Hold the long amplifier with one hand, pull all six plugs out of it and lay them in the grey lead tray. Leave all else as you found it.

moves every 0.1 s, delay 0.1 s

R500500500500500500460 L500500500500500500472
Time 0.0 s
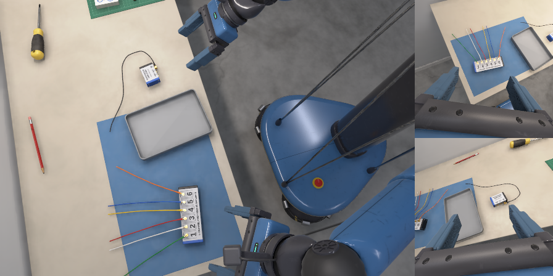C573 R486673360427565478478509597094e605636398 L506658251445582517529499596094e603635279

R500498496500499500460 L499499499499502500500
R500495489500498501460 L498498498499505500500
R501491478501495501460 L495497497498509501500
R501488467501493501460 L493495495496513501500
R501485461501492502460 L492495494495515501500
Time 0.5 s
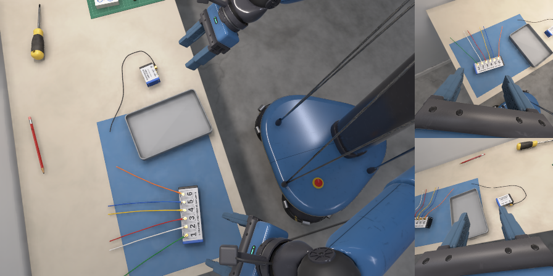C573 R486670354428564475473508596054e603636398 L504657250446582521539502592068e601634278

R501484459501492502460 L491494493495516502500
R502484459500493502460 L492494493496517501500
R502484459500493502460 L492494494496517501500
R501484460500494501500 L492494494497516502500
R501484460500494501472 L492494494497516502500
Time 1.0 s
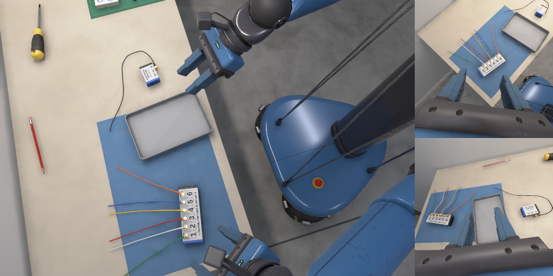C573 R487662331429562466460505592034e595637396 L499654247452583530565510575066e592630271

R502484460500494502500 L492494494497517502500
R502485460500495502500 L492494494498517502500
R501484460500496501500 L492494494499517502500
R501484460500496501500 L492494494500517502500
R502484460500496501500 L493494494501517501500
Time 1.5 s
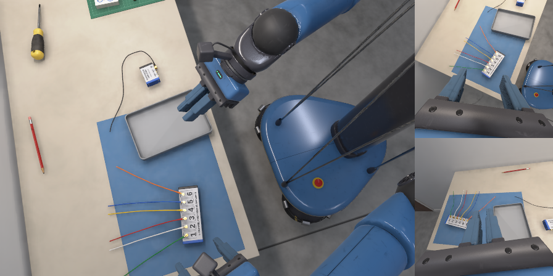C573 R487653309431560460452504588013e584637388 L495651243461582542585516550066e583624263

R502484460500497501500 L493494494501517501500
R501484461500498500500 L493494495502516501500
R501485461500498500500 L494494496504516500500
R501484461500498500500 L495494496505514499500
R502484461501498500500 L496494497506511498500
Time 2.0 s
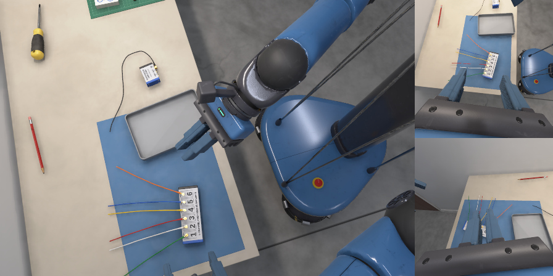C573 R488645286432560457448503585013e575634374 L491647240475579556597515521066e571613254

R502484461502499500500 L497495498507508496500
R502485462502500500500 L499496499508506493500
R501487469 L501497500508503492500
R501491478501500499500 L501498500506502493500
R501495488 L501499501503501496500
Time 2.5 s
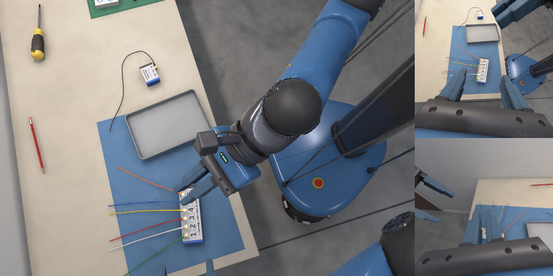C573 R488637267433561458447500585013e568627357 L490646240491572569599502511066e561598246

hold
R501499501
hold
hold
R500502500 L500501499
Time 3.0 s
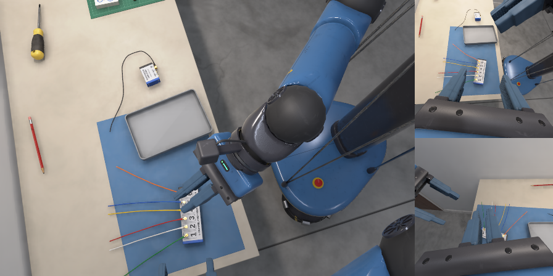C573 R489636265433562458447500585013e567625354 L490645240493571570599500510066e559595245

R500505500e500505500 L500505499e500505500
R500510500e500511500 L500510500e500511500
R500515500e500516500 L500515500e500517500
R500519500e500519500 L500519500e500519500
R500523500e500521501 L500523500e500519500
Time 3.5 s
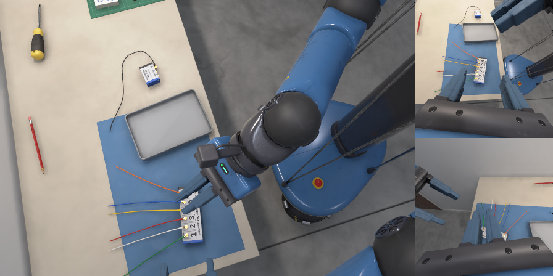C573 R489642265433562458447500585013e567629355 L490651240493571570599500510066e559599245

R500524500e501521501 L500524500e499519500
R500523501e500521501 L500523500e499519500
R500521501e500520501 L500521500e500520500
R500519500e500520500 L500519500e500520500
R500518500e500520499 L501518501e500521500
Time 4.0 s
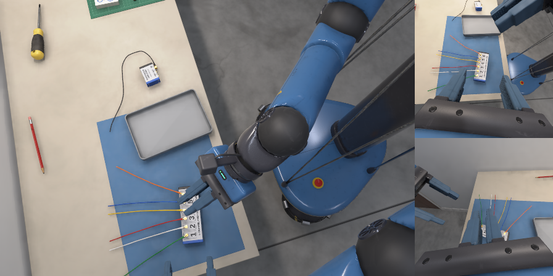C573 R489655265433562458447500585013e567641355 L490664240492571570599500510066e559610245

R500519500e500520500 L501519501e500520500
R500519500e500520500 L500519500e500519500
R501520500e500520500 L500520500e500519500
R501519500e500520500 L500519500e500519500
R500518500e500520500 L500518500e500520500
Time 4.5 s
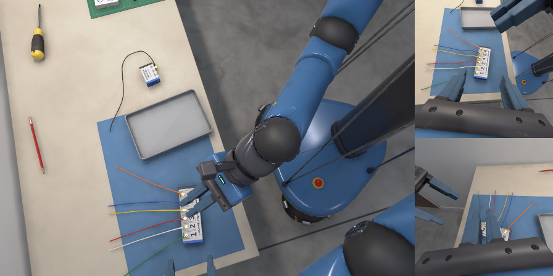C573 R489666265433562458447500585013e567652355 L490675240493571570599500510066e559621245

R500518501e500520500 L500519500e500521500
R500519501e500520500 L500520500e500521500
R500520500e500520500 L501520500e500521500
R500520500e500520500 L500519500e500520500
R500519500e500520500 L500519500e500520500
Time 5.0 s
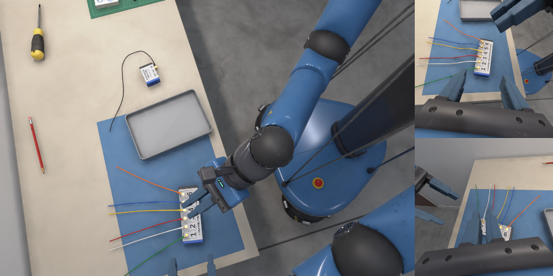C573 R488677265433562458447500585013e567663355 L490686240493571570599500510066e559632245

R500520500e500520500 L500520500e500520500
R500520500e500520500 L500521501e500520500
R501520500e500520500 L500519500e500520500
R501518500e500520500 L500517500e500521500
R500514500e499520499 L501514500e501522501
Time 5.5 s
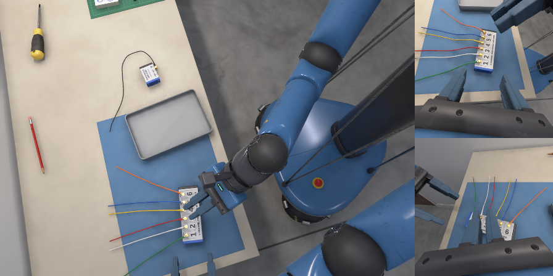C573 R489688265433562458447500585013e567674355 L490697240493571570599500510066e559643245

R500509500e499514499 L501510501e501517501
Re500506499 L500504500e500507500
hold
hold
hold
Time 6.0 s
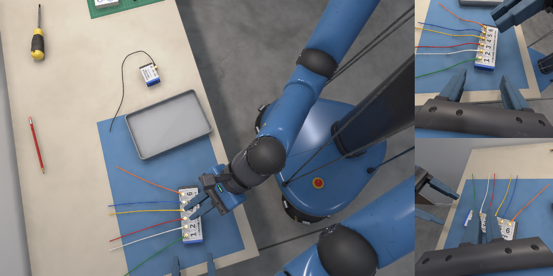C573 R489691265433562458447500585013e567680354 L490700240493571570599500510066e559650245

hold
L500506505
L499512511
L499514513
L499513512
L500511511
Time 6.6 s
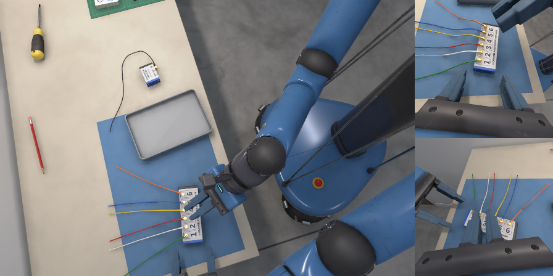C573 R489691265433562458447500585013e567680354 L490704243493571570599500510066e559652247

L499509510
L499508508
L500506507
L500503504
hold
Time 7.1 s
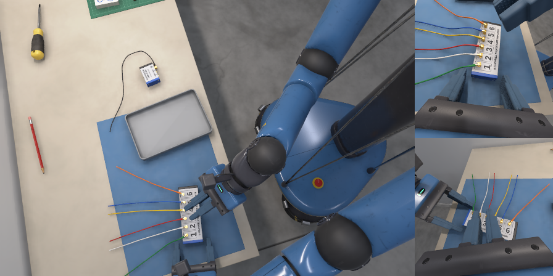C573 R489691265433562458447500585013e567680354 L489709248493571570599500511066e560655250

hold
hold
R496503491 L500500501500500500460
R492506482 L500500501500500500460
R491507476 L500500500500500500460
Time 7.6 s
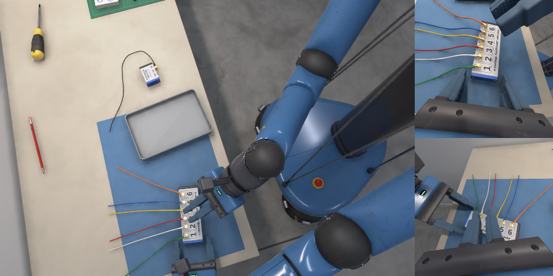C573 R487692262433562458447500585013e566679353 L489710249492571570599500511066e560655250

R491508475 L500500500500500500460
R492511478 L500500500500500500460
R494514483500499500500 L500500500500500500490
R497516491 L501500500500500500490
R499516497 L501500500500500500490
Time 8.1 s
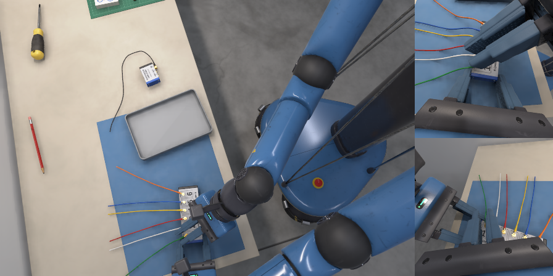C573 R483698251433562458447500585013e562673344 L489710249492571570599500511050e560655250

R501514500 L500502500499500500500
R501511500 L500504500498500500500
hold
R500502500
hold
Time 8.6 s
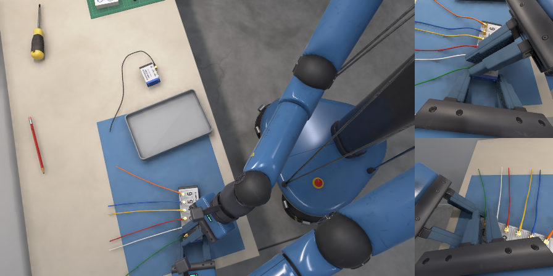C573 R483704251433562458447500585013e562672344 L489710249492571570599500511050e560655250

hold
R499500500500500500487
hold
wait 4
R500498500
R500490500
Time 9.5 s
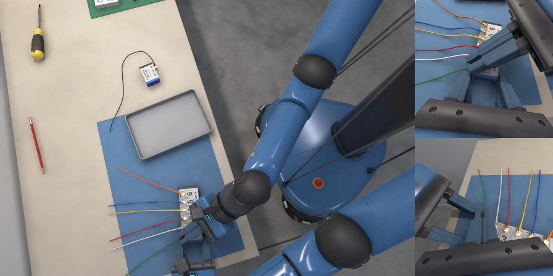C573 R483704251433562458447500585005e562673344 L489710249492571570599500511050e560655250

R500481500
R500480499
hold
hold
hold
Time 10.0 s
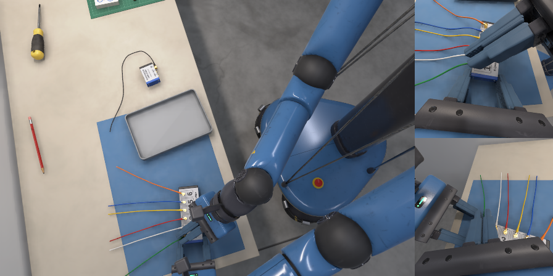C573 R483699251433562458447500585006e562672344 L489710249493571570599500510050e560655250

hold
R500486502499501500500 L500502500500500500510
R500471504498502499500 L500500500501500500508
R500459506496504498500
R499451510495505498500
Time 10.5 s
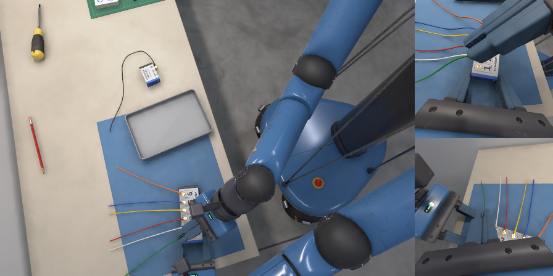C573 R483693252433561458448502585005e562672344 L489710249493570571599500510052e560655250

R500451519495505498500
R501456528494505498500
R501465538494506498500 L500499503
R501475546494506498500 L500500506
R502486551494505498500 L500500508
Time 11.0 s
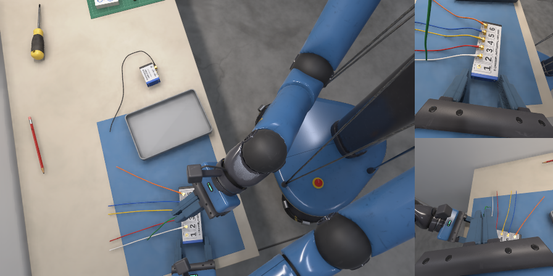C573 R483669264432559458457513589005e561674347 L489710249493570571599500510058e560655250

R502495554494505498500 L500500508
R501499555495505498500 L499499507
R501501554495505498500 L499499507
R502501554495505498500
R502501555495505498500
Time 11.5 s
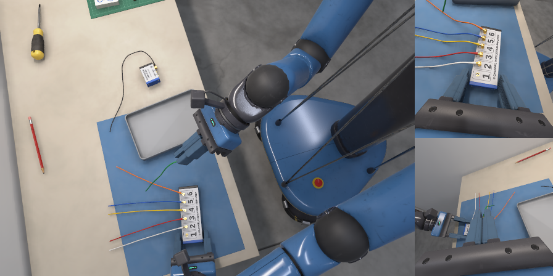C573 R485665293430557457465525590005e565683364 L489710253493571570599500510058e561658253

R502501555495505498500
R501503554496505498500
R500509552496505498500
R500518548496504498500
R498532536
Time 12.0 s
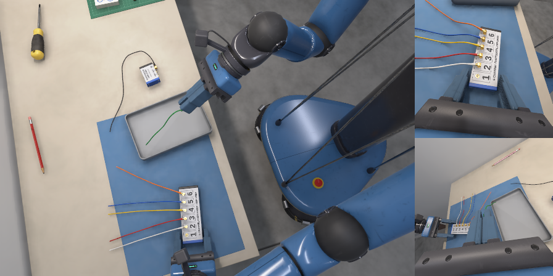C573 R486666322428556458474535590005e574690381 L489710253493570571599500510058e561658253

R495544523499502500500
R494550516
R495551514
R495550514
R495547513
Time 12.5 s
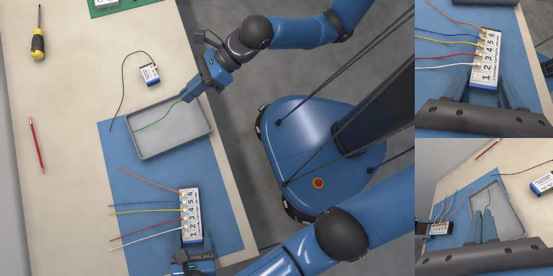C573 R483690336428555459477537590005e590692393 L489710253493570571599500510058e561658253

R497537508
R499525504
R500512501
R500504500
hold
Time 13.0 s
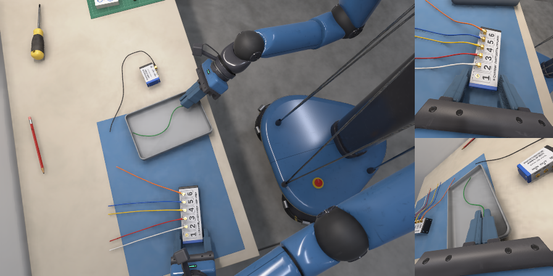C573 R482707340428555459477537590005e596692395 L489710253493571571599500510058e561658253

hold
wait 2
R500499500500500500510 L500500500500500500460
L500500500500500500460
L500500501500500500460
L500500501500500500460
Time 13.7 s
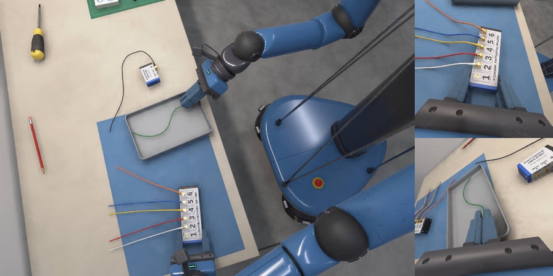C573 R482707340428555459477537590005e596692395 L489710253493570571599500510050e561658253

L500500500500500500490
L500500500500500500490
L500500500500500500490
hold
R500493500
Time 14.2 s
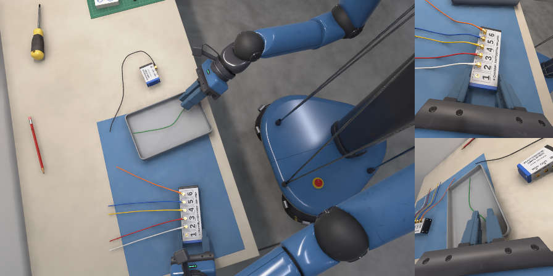C573 R482707340428555459477537590015e596692395 L489710253493570571599500510050e561658253

R500481499
R500472491501499500500
R501469478503497501500
R500474465504496502500
R500487455505495502500 L500501500499500500500
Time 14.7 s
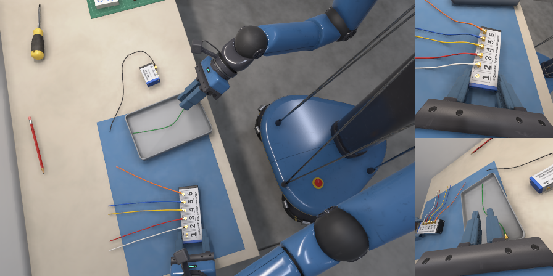C573 R482695333428556458474534590015e591692393 L489710253493570571599500510050e561658253

R500497450506495502500 L500503501498500500500
R501500450506495502500
R501500450506494502500 L500504500
R500500450506494502500 L500504500498500500500
R500499449506494502500
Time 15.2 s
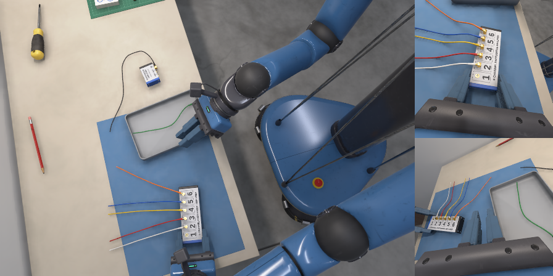C573 R482693306430558458464522591015e578691382 L489710253493571570599500510050e561658253

R500499449506494502500
R500500450506495502500
R500500450506495502500 L500504501
R500499449506494502500
R501499450506494502500
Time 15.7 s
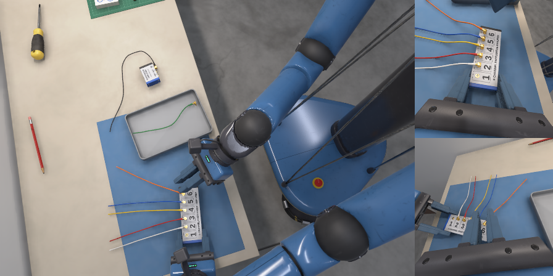C573 R482693277432560458454510588015e568685365 L489710253493571570600500510050e561658253

R501503453506495502500
R500508457505495502500
R500515469504496501500
R500522486
R499522498
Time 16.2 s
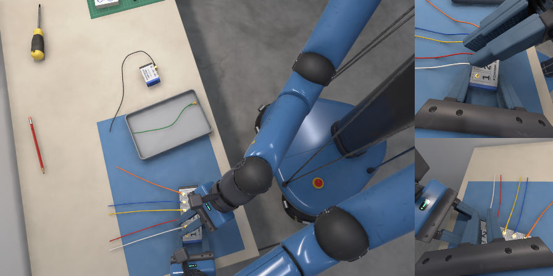C573 R482698256433562459447500585015e563675348 L489710253493571570600500510050e561658253

R499517502
R499510501
hold
hold
R500500500
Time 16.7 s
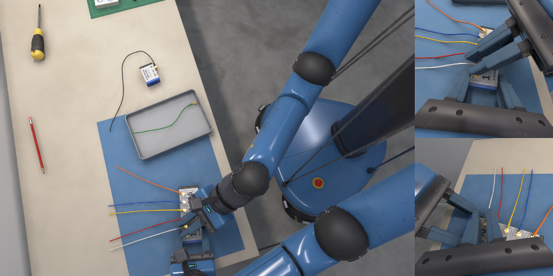C573 R482704256433562458447500585015e563675348 L489710253493571570600500510050e561658253

hold
R500500500500500500485
hold
hold
hold
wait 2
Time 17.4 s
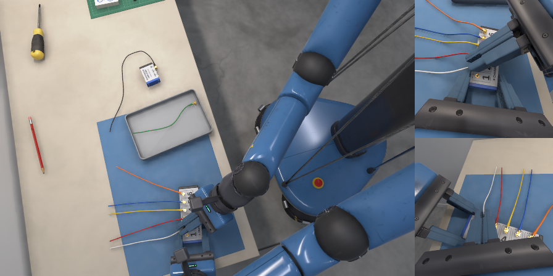C573 R482704256433562458447500585005e563675348 L489710253493571570600500510050e561658253

R500495499
R500485499
R500479499
hold
hold
hold
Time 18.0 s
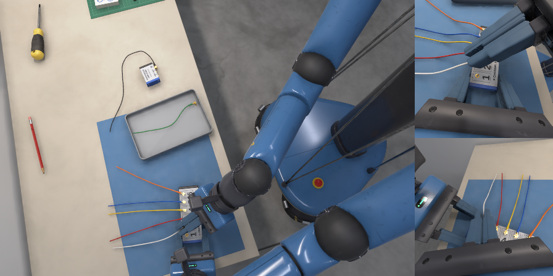C573 R483699256433562458447500585005e563675348 L489710253493571570600500510050e561658253

hold
hold
R499487502499501500500 L500502500500499500510
R499472504497502499500 L500500500501499500508
R500460506496503498500
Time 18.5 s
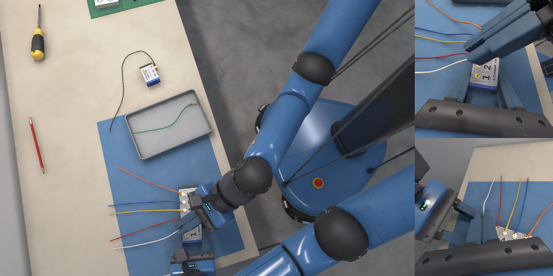C573 R482695256433561458448501585005e563675348 L489710253493571570599500510050e561658253

R500454509496504498500
R501452516496504499500 L501499501
R502456525495504498500
R502465535494505498500 L500499503
R501474543494506498500 L499498506
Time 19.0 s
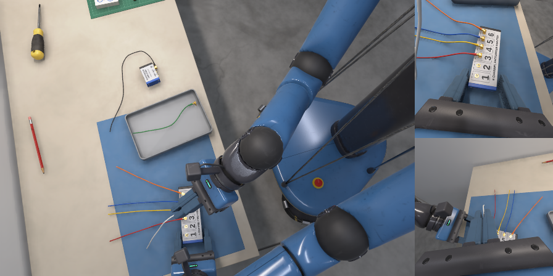C573 R483671265432560457454511588005e561675348 L489710253493571570599500511058e561659253

R501485548495505498500 L499499507
R502493551495505498500 L499499506
R502498552495505498500 L499499506
R502500552495504498500 L500499506
R502501552496504498500 L500499504
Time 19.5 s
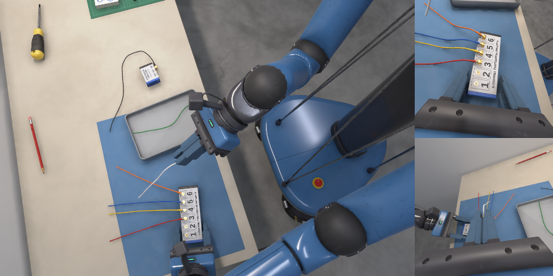C573 R484665292430558457463522590005e564682361 L488709257493571570599500511058e562661255

R503502552496505498500 L500499502
R502502552495505498500
R502503552495504498500
R502510549496504498500
R501519544497504499500
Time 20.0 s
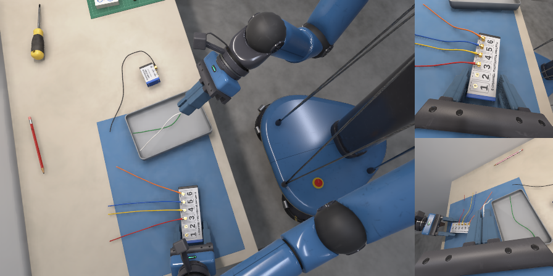C573 R485666321429556457471532590005e571689378 L488709258493571570599500511058e562661256

R499533531
R497545518499501500500
R496550510
R497551508
R497549508
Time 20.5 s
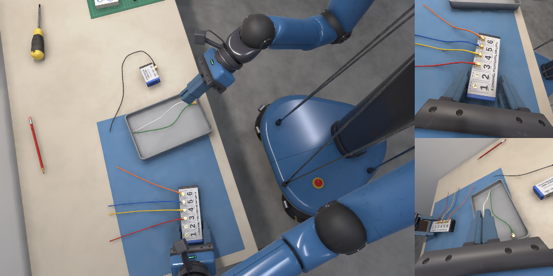C573 R484687334429556458474534590005e587692391 L488709258492571570599500511058e562661256

R497545508
R499536505
R500524502
R500511501
hold
